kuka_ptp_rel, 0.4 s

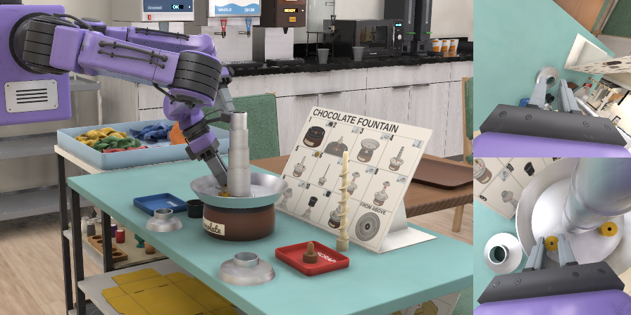R joints 77 44 77 113 -104 -103 -33, 495 -193 118, 40 -30 -87, -60 -80 0, 25. L joints 89 22 79 46 -31 -77 -133, 684 110 230, 9 -53 -84, 15 -83 54, 26. Torso joints 825. Base. Camera -311 -1543 537, 51 83 -23, 85 -53 0

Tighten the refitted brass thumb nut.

R: PTP_REL {A1 3.97, A2 -11.64, A3 -2.23, A4 -16.40, A5 26.16, A6 -13.86, A7 38.00}
R: GRIP(17.0)
L: PTP_REL {A1 0.23, A2 0.17, A3 -0.11, A4 0.58, A5 -0.18, A6 0.20, A7 0.33}
